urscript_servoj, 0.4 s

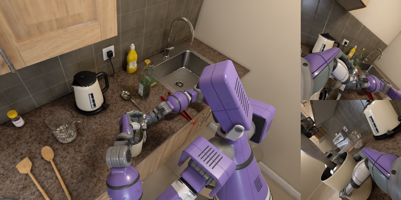R joints 101 13 -84 101 58 -20 93, 411 270 81, -48 83 -29, 87 50 -1, 96, tips 16 -14 122, 21 99 126, 5 97 126, -12 96 121. L joints 26 67 45 124 121 -67 50, 387 245 254, -1 -92 -40, -100 5 -8, 20, tips 14 -27 124, 22 -61 126, 3 -62 125, -13 -61 122. Torso joints 364. Camera 76 569 894, 43 -50 -76, -67 -74 10
servoj([1.7653, 0.2190, -1.4582, 1.7634, 1.0102, -0.3456, 1.6302]) # right
rq_move(0) # right
set_thumb([0.016, -0.014, 0.122]) # right
set_index([0.021, 0.099, 0.126]) # right
set_middle([0.005, 0.097, 0.126]) # right
set_ring([-0.012, 0.096, 0.121]) # right
servoj([0.4621, 1.1678, 0.7884, 2.1579, 2.1106, -1.1621, 0.8672]) # left
rq_move(203) # left
set_thumb([0.014, -0.027, 0.124]) # left
set_index([0.022, -0.061, 0.126]) # left
set_middle([0.003, -0.062, 0.125]) # left
set_ring([-0.013, -0.061, 0.122]) # left
set_torso([0.364])

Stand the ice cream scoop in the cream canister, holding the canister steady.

servoj([1.7652, 0.2188, -1.4596, 1.7620, 1.0108, -0.3417, 1.6272]) # right
rq_move(37) # right
set_thumb([0.014, -0.007, 0.123]) # right
set_index([0.021, 0.094, 0.127]) # right
set_middle([0.005, 0.096, 0.126]) # right
servoj([0.3753, 0.9954, 0.7794, 2.1811, 2.0331, -1.2104, 0.7363]) # left
rq_move(242) # left
set_thumb([0.016, -0.068, 0.105]) # left
set_index([0.019, -0.035, 0.113]) # left
set_middle([0.004, -0.050, 0.121]) # left
set_ring([-0.012, -0.053, 0.119]) # left
